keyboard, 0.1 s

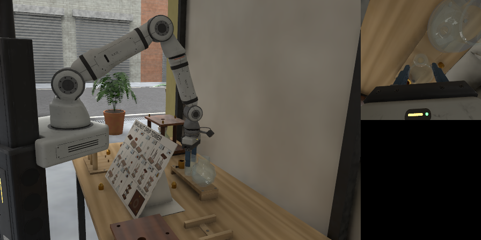R 62 472 1251, 0 100 0, -39 0 -92, 59. Base. Camera 1293, 1 22 98, 100 -3 0

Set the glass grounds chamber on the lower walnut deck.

> x12
